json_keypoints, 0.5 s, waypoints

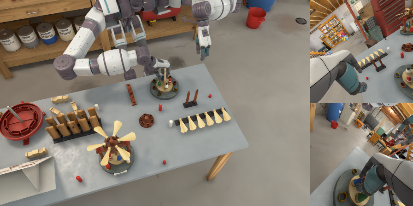R 574 -6 90, 14 4 -99, 10 99 5, 11, tips 22 36 153, 24 78 155, 9 56 79. L 657 194 276, 5 -1 -100, -99 13 -5, 22, tips 21 -28 153, 22 -87 154, 9 -54 93. Base. Camera 1475 -479 1299, -50 23 -83, 42 91 0
{"right": {"points": [557.5, -10.3, 208.3, 572.4, -21.2, 88.7, 575.6, 9.4, 90.3], "thumb": [22.1, 35.6, 153.4], "index": [24.2, 77.8, 155.0], "middle": [9.0, 55.8, 79.1]}, "left": {"points": [650.5, 195.5, 395.8, 635.9, 196.7, 274.8, 677.6, 191.1, 277.1], "thumb": [20.9, -28.2, 153.1], "index": [22.5, -87.2, 154.4], "middle": [8.8, -54.2, 93.2]}, "base": [0.0, 0.0, 0.000]}

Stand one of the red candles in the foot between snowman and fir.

{"right": {"points": [558.4, -52.9, 339.4, 569.8, -71.2, 219.3, 577.3, -27.1, 221.6], "thumb": [21.1, 26.8, 153.4], "index": [22.1, 89.1, 155.1], "middle": [8.9, 54.1, 92.3]}, "left": {"points": [650.1, 195.8, 396.1, 635.6, 196.9, 275.1, 677.1, 191.3, 277.4], "thumb": [21.0, -28.3, 153.1], "index": [22.5, -87.1, 154.4], "middle": [8.8, -54.2, 93.3]}}
